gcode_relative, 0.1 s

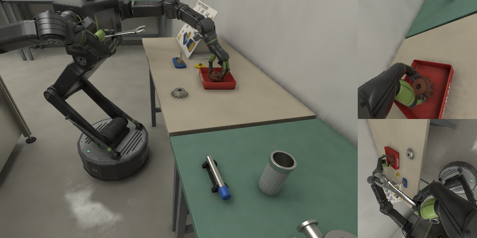R 330 -277 1103, -4 99 15, 31 15 -94, 1, tips 15 38 125, 24 54 126, 6 54 125, -10 43 55, -22 42 50. L 682 28 896, -1 -1 -100, -96 29 1, 40, tips 15 -18 124, 24 -73 125, 5 -73 125, -10 -43 56, -22 -41 51. Base. Camera 793 -919 1325, -23 75 -61, 94 33 4

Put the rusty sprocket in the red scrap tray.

T1 G91 G1 X0.0 Y0.0 Z0.0 A0.0 B0.0 C0.0 S0.0
T2 G91 G1 X0.2 Y-0.6 Z-5.8 A0.0 B0.0 C0.0 S25.3
T2 M100 (thumb) -0.9 5.0 1.4
T2 M100 (index) -0.6 -3.2 1.3
T2 M100 (middle) 1.0 -3.3 1.4
